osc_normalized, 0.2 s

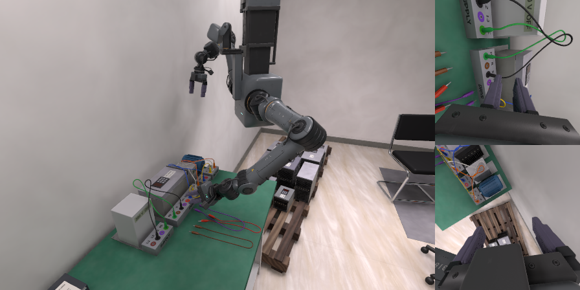R 312 -185 483, 18 5 -98, 61 -79 7, 94. L 415 408 159, 75 -47 -46, 28 -42 87, 25. Base. Camera 417 1217 817, -14 -88 -45, -99 17 -2

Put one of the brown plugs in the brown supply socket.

[0.000, 0.000, 0.000, 0.000, 0.000, 0.000, -1.00, -0.009, 0.076, 0.003, -0.262, 0.356, 0.262, 0.47, 0.000, 0.000, 0.000]
